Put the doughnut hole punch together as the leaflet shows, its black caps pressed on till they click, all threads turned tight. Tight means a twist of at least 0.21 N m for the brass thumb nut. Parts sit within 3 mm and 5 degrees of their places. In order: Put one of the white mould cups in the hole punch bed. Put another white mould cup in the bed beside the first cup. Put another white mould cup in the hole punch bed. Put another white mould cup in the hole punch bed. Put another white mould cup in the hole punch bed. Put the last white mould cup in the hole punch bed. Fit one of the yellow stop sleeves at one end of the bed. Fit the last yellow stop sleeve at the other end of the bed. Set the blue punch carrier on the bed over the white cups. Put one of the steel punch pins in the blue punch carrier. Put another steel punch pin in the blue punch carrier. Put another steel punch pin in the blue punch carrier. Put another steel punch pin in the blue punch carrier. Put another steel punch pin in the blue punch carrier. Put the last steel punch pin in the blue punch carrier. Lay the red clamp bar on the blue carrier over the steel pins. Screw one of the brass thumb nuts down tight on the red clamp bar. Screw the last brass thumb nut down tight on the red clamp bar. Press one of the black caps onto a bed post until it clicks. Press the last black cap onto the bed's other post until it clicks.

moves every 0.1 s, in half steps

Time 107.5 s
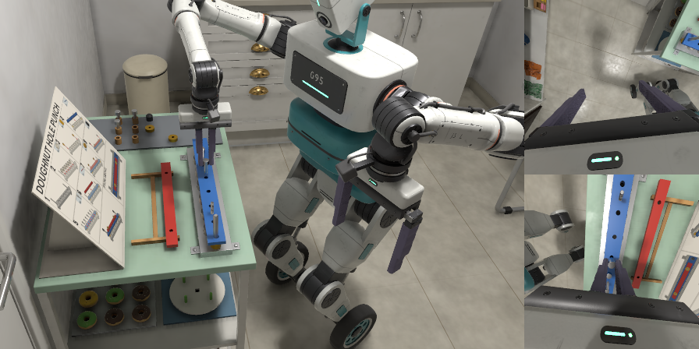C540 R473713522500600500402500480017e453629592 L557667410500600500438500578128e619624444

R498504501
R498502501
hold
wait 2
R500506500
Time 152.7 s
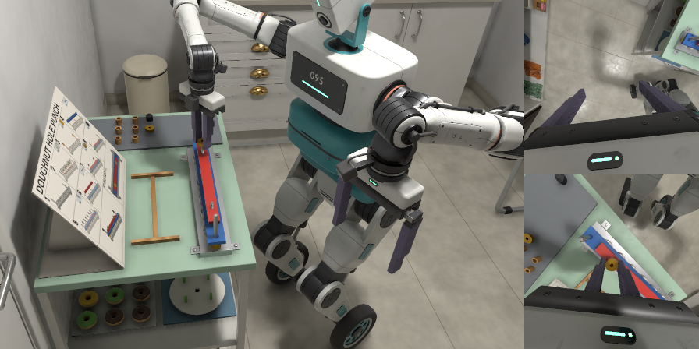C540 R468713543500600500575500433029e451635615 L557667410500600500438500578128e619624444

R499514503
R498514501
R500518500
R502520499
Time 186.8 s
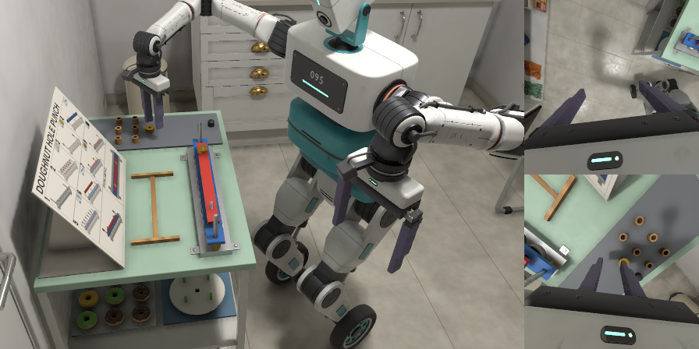C540 R425726584501600500424501565042e461650649 L557667410500600500438500578128e619624444

R471524538501462502500
R483524521501468502500
R493520508501476502500
R498512501
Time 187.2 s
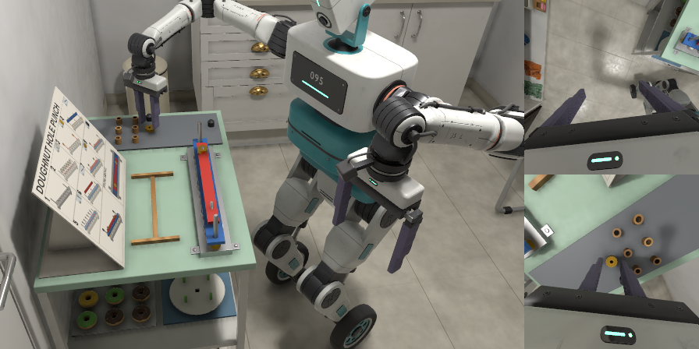C540 R421731589500600500410500544042e462652651 L557667410500600500438500578128e619624444

R502504499500496500500
R502500499
hold
R500502500
R500514500
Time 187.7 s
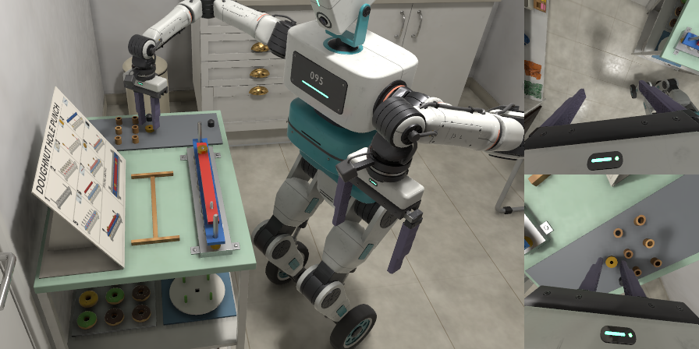C540 R421731589500600500410500543042e462652651 L557667410500600500438500578128e619624444

R500526500
R499524498
R500514500
Re501506502
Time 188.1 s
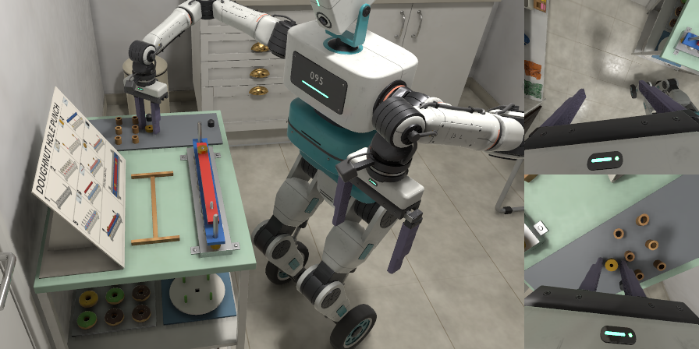C540 R421736589500600500410500543042e462653650 L557667410500600500438500578128e619624444

hold
hold
R499500498500500500476
hold
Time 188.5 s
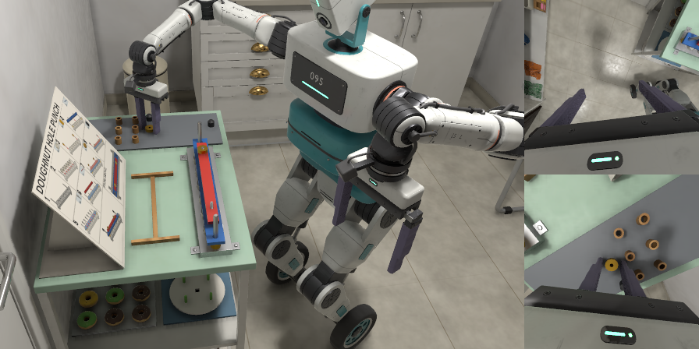C540 R421736589500600500410500543042e462653650 L557667410500600500438500578128e619624444

hold
hold
hold
hold
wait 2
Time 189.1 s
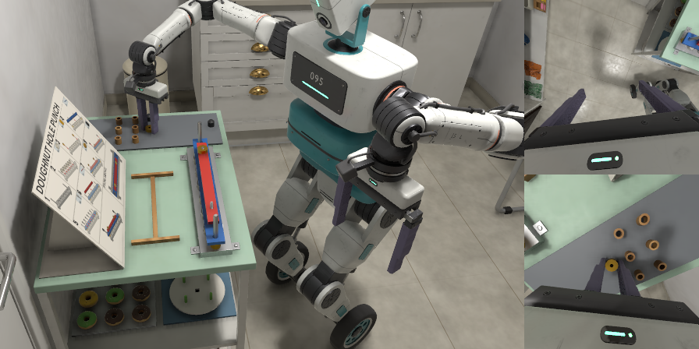C540 R421736589500600500410500543028e462653650 L557667410500600500438500578128e619624444

R500488500
R503474497
R516466473500492500500
R532464446500484500500
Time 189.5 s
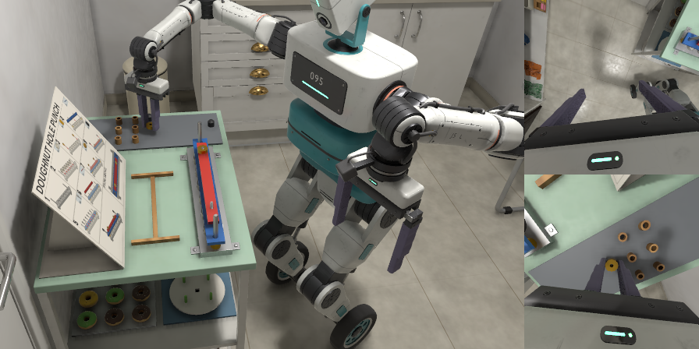C540 R424731585500600500408500539028e462652650 L557667410500600500438500578128e619624444

R542468423502478499500
R548476414502474499500
R551480410500474500500
R553480409497474499500
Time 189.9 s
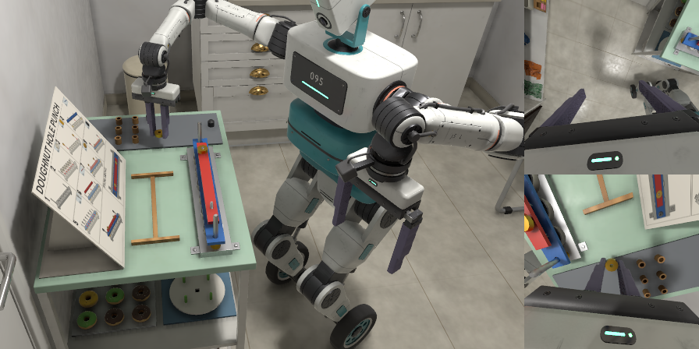C540 R434725566500600501402500521028e455647639 L557667410500600500438500578128e619624444

R552480408497474499500
R552482408500474500500
R550482408500472500500e481470416
R551480410499472498500
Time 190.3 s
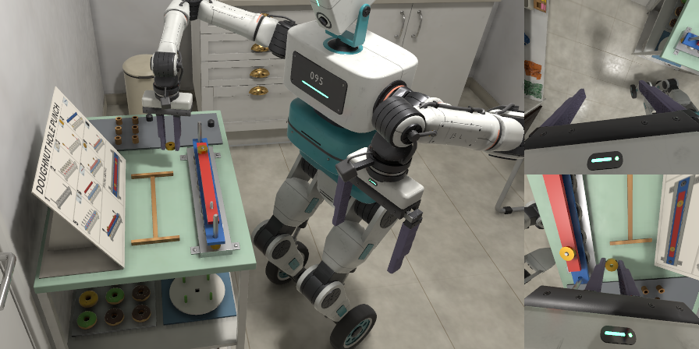C540 R446721545500600501400500499028e450642621 L557667410500600500438500578128e619624444

R551478410497474499500
R553480409497474499500
R550480408500474500500
R550482408500474500500
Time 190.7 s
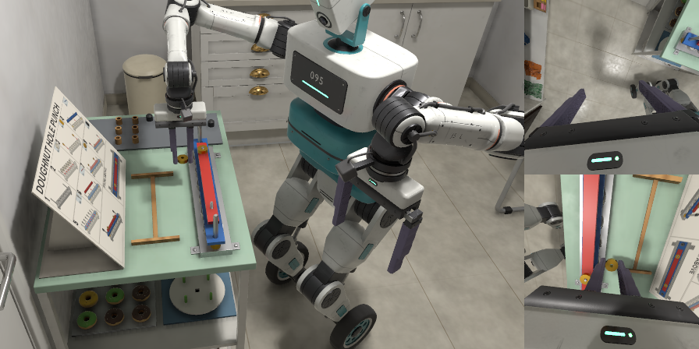C540 R458716525500600501402500479028e449638601 L557667410500600500438500578128e619624444

R551480410498474501500e514488412
R551480410497474499500e521486413
R550480408497474499500
R550480408498474501500
